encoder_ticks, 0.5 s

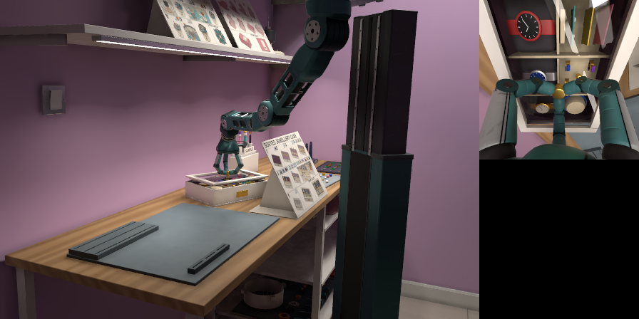R joints 74 37 51 -20 -52 -148, 202 -542 94, 0 1 -100, 16 99 1, 14, tips 0 -16 135, 13 8 135, -12 7 135. Torso joints 772. Base. Camera 780 1248 489, -33 -93 -17, -94 33 2
2893,2465,2624,1823,1454,365,14,0,-16,135,13,8,135,-12,7,135,772,0,0,2048

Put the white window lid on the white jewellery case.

2893,2480,2597,1840,1457,347,1,0,0,124,-9,-8,113,9,-8,113,772,0,0,2048
